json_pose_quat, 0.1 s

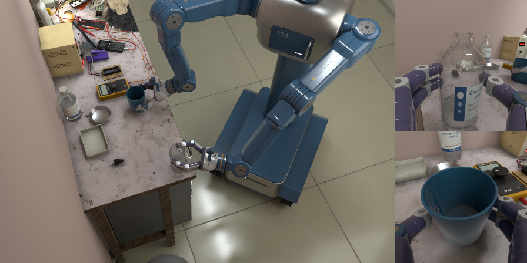R 459 -514 47, 45 -77 -45, -87 -50 0, 67, tips 0 -43 145, 12 41 147, -12 41 147. L 650 -227 111, 27 -96 6, -96 -27 0, 50, tips 0 34 145, 12 -33 146, -12 -33 146. Camera 1338 167 1507, -49 -22 -84, -43 90 1
{"right": {"position": [0.459, -0.514, 0.047], "rotation": [0.264, 0.738, -0.424, 0.455], "gripper": 0.067, "thumb": [0.000, -0.043, 0.145], "index": [0.012, 0.041, 0.147], "middle": [-0.012, 0.041, 0.147]}, "left": {"position": [0.650, -0.227, 0.111], "rotation": [0.440, 0.547, -0.414, 0.579], "gripper": 0.050, "thumb": [0.000, 0.034, 0.145], "index": [0.012, -0.033, 0.146], "middle": [-0.012, -0.033, 0.146]}}

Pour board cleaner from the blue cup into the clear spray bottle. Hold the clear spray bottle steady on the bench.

{"right": {"gripper": 0.068, "thumb": [0.000, -0.045, 0.145], "index": [0.012, 0.043, 0.147], "middle": [-0.012, 0.043, 0.147]}, "left": {"gripper": 0.052, "thumb": [0.000, 0.036, 0.145], "index": [0.012, -0.035, 0.146], "middle": [-0.012, -0.035, 0.146]}}
